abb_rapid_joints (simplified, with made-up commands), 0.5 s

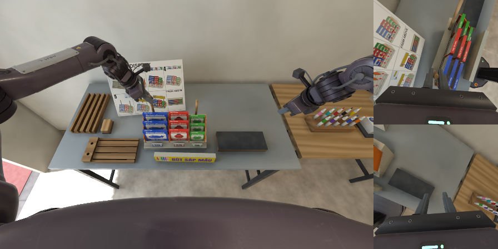R joints 74 80 -77 106 -67 -13 78, 512 -399 291, 38 0 -92, 52 -83 22, 34. L joints 87 40 -98 74 -60 16 52, 602 167 242, 11 -39 -91, -97 -26 0, 11. Torso joints 877. Base. Head 0 57. Camera 126 -1 774, 54 0 -84, 0 -100 0
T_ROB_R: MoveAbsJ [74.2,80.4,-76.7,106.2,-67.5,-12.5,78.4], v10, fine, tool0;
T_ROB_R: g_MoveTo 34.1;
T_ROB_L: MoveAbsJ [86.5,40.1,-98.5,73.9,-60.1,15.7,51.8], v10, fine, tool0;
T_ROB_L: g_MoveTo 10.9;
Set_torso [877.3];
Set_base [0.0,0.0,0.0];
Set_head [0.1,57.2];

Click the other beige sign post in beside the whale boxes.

T_ROB_L: MoveAbsJ [83.3,38.8,-99.1,71.3,-57.3,15.0,50.2], v80, fine, tool0;
T_ROB_L: g_MoveTo 0.0;
Set_base [0.0,-0.2,0.0];
